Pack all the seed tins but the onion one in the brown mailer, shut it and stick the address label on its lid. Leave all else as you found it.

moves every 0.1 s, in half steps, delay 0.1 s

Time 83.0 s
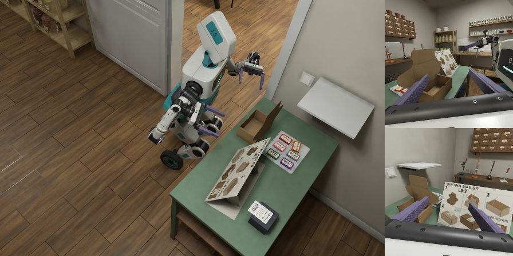C553 R562843509592529476472510405128e471893523 L616860605480507402403487519128e607918704

hold
B499500502
B496500507
B492500514
B488500522
B484500529
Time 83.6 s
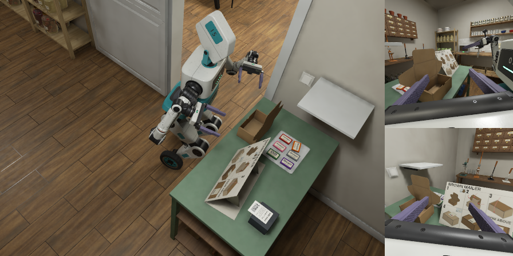C553 R564843511593529479475510404128e473893521 L614860609484507402402487515128e601918709

R502500501 B480499535
L499500502 B476499542
B473499548
B471499553
B468498559
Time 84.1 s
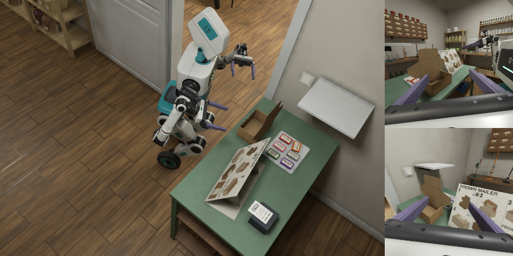C553 R571843524596529495492510401128e479893518 L604860629500507400401487499128e574918724

R500500500 B465497564
B462497568
B460498572
B458498575
L499500502 B457497578
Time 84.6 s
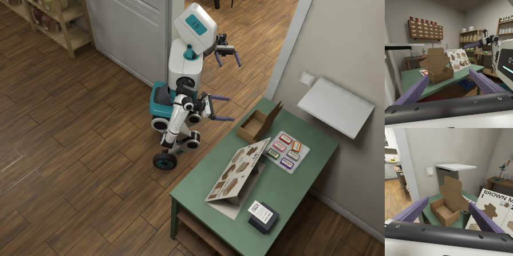C553 R579843547593529524521510403128e491893515 L579860658530507405406487470128e528918739

B456496580
R500500500 B455496582
B454497582
B454497582
B454497582
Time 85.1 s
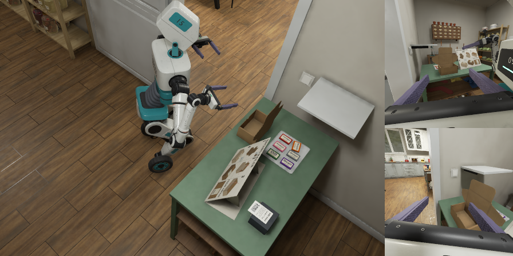C553 R579843571582529549548510413128e505893515 L548860677555507417418487444128e471918740

B455496582
B456496580
B458497577
B459497574
B461498571
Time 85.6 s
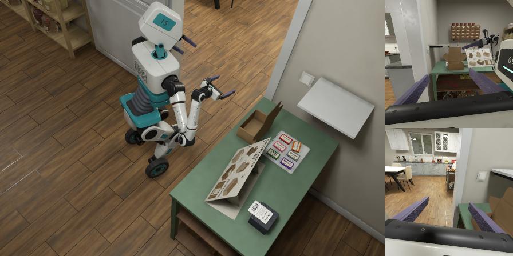C553 R571843597562529573574510433128e518893520 L507860687579507440441487421128e418918724

B463498567
B465498563
R501500498 L503500499 B468498558
B471499552
B474499546
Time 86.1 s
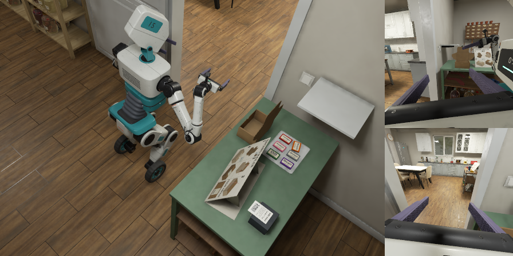C553 R561843613544529585587510451128e527893526 L479860686591507459460487409128e382918701

B478499540
B482499534
B485500527
R501500498 B489500520
B493500513
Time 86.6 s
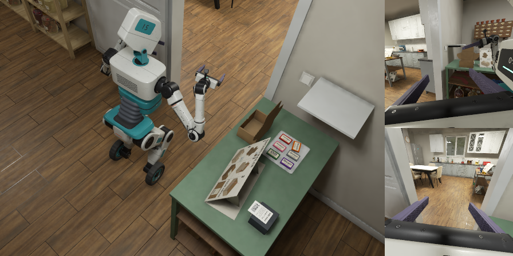C553 R555843619535529589591510461128e531893530 L466860684595507468469487406128e366918686

L504500500
B499500499
L500500500 B500500493
B500500487
B501500480
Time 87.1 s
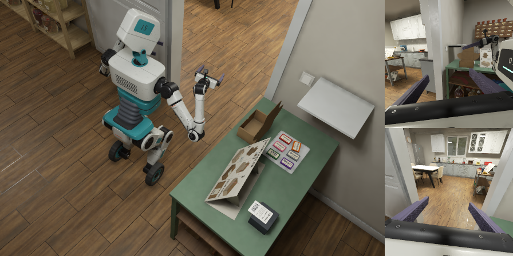C553 R555843617536529589591510460128e530893528 L467860683594507467468487406128e367918686

B501500474
R501500498 B501500469
R499500497 B501500464
B501500458
L502500501 B501500453
